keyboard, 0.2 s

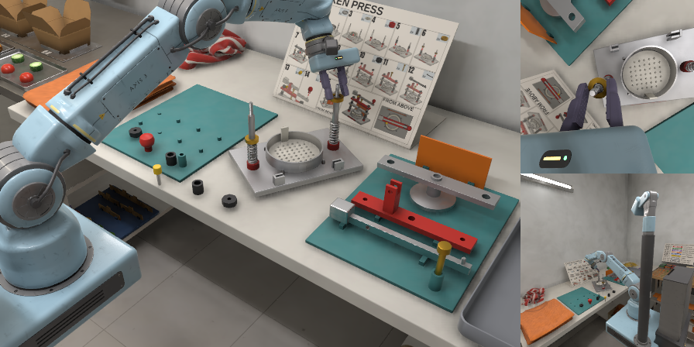R 144 570 1070, 21 82 -53, -93 0 -37, 27. Base. Camera 1580, -1 59 81, 100 2 0

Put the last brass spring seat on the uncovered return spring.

> d1 f24 s1 x26
